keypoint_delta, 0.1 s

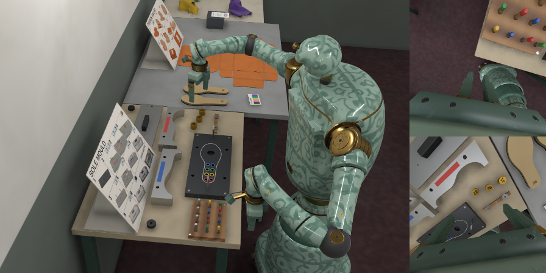R 11 1068 1694, 0 100 0, 49 0 87, 110. L 198 1173 1045, 0 100 0, 2 0 100, 22. Base. Camera 1262, 2 61 79, 100 -4 0

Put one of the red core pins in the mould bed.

R500500500 L500500500 B523469492
